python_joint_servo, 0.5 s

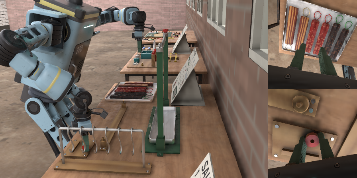R joints 100 94 -125 120 63 -50 8, 248 -475 23, 0 1 -100, 46 -89 -1, 27. L joints 136 77 -111 129 95 -89 50, 367 355 273, 0 1 -100, 0 -100 -1, 30. Torso joints 441. Base. Camera 617 -1490 576, -15 95 -29, 99 15 -4
right.servo_j([1.741, 1.645, -2.175, 2.093, 1.096, -0.865, 0.146])
right.gripper.move(0.027)
left.servo_j([2.373, 1.349, -1.934, 2.245, 1.659, -1.554, 0.874])
left.gripper.move(0.030)
torso.move(0.441)
base.move(0.000, 0.000, 0.000)

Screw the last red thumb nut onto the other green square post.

right.servo_j([1.768, 1.705, -2.089, 2.174, 1.145, -0.982, 0.084])
right.gripper.move(0.000)
left.servo_j([2.372, 1.349, -1.934, 2.244, 1.659, -1.554, 0.873])
